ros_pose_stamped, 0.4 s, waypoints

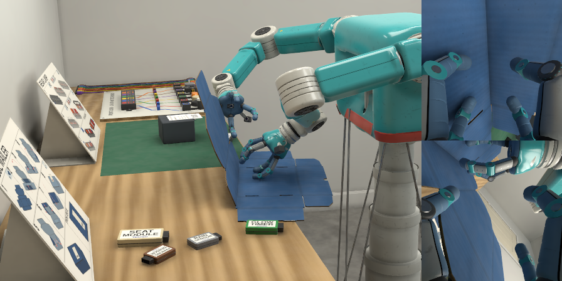R 447 -88 948, -1 97 -25, -6 25 97, 96, tips 0 -55 123, 54 0 123, 0 54 123, -54 0 124. L 426 12 835, 76 -17 -63, 59 59 55, 61, tips 0 37 123, 40 0 123, 0 -38 123, -36 0 123. Base. Camera 713 1724 1372, -10 -96 -26, -99 12 -4
right_pose: {position: {x: 0.4472, y: -0.0885, z: 0.9482}, orientation: {x: -0.028, y: 0.790, z: 0.612, w: 0.014}}
right_gripper: {position: 0.0960}
right_thumb: {thumb_x: 0.0000, thumb_y: -0.0549, thumb_z: 0.1228}
right_index: {index_x: 0.0545, index_y: 0.0000, index_z: 0.1234}
right_middle: {middle_x: 0.0000, middle_y: 0.0545, middle_z: 0.1234}
right_ring: {ring_x: -0.0538, ring_y: 0.0000, ring_z: 0.1238}
left_pose: {position: {x: 0.4257, y: 0.0120, z: 0.8353}, orientation: {x: 0.435, y: 0.791, z: 0.120, w: 0.413}}
left_gripper: {position: 0.0614}
left_thumb: {thumb_x: 0.0000, thumb_y: 0.0368, thumb_z: 0.1231}
left_index: {index_x: 0.0396, index_y: 0.0000, index_z: 0.1235}
left_middle: {middle_x: 0.0000, middle_y: -0.0381, middle_z: 0.1234}
left_ring: {ring_x: -0.0365, ring_y: 0.0000, ring_z: 0.1228}
base: {forward: 0.0000, left: 0.0000, turn_left: 0.000}

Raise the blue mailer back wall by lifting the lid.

right_pose: {position: {x: 0.5353, y: -0.0793, z: 0.9566}, orientation: {x: 0.232, y: 0.703, z: 0.655, w: -0.150}}
right_gripper: {position: 0.0961}
right_thumb: {thumb_x: 0.0000, thumb_y: -0.0547, thumb_z: 0.1231}
right_index: {index_x: 0.0548, index_y: 0.0000, index_z: 0.1235}
right_middle: {middle_x: 0.0000, middle_y: 0.0548, middle_z: 0.1235}
right_ring: {ring_x: -0.0525, ring_y: 0.0000, ring_z: 0.1240}
left_pose: {position: {x: 0.4259, y: 0.0123, z: 0.8346}, orientation: {x: 0.435, y: 0.791, z: 0.120, w: 0.413}}
left_gripper: {position: 0.0607}
left_thumb: {thumb_x: 0.0000, thumb_y: 0.0366, thumb_z: 0.1232}
left_index: {index_x: 0.0426, index_y: 0.0000, index_z: 0.1235}
left_middle: {middle_x: 0.0000, middle_y: -0.0375, middle_z: 0.1235}
left_ring: {ring_x: -0.0366, ring_y: 0.0000, ring_z: 0.1228}
base: {forward: 0.0001, left: 0.0000, turn_left: 0.000}
